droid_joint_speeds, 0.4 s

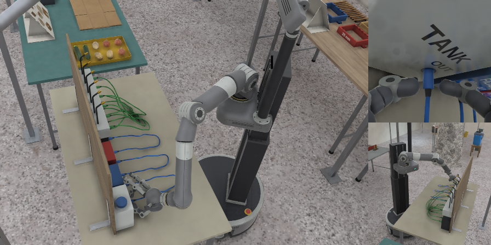R joints -52 85 35 68 -144 95 143, 498 593 859, 88 -5 -47, 35 -59 73, 26, tips 0 -26 157, 30 122 159, 0 23 160, -30 123 158. Torso joints 870. Base. Camera 231 1498 2454, 5 -68 -73, -98 -17 9

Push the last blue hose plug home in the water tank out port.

[-0.01, -0.02, 0.00, 0.04, 0.00, 0.02, 0.01, 0.83, 0.000, 0.000, 0.000, 0.000, 0.000, 0.000, 0.000, 0.000, 0.000, 0.000, 0.003, -0.002, 0.000, 0.000, 0.000, 0.000]
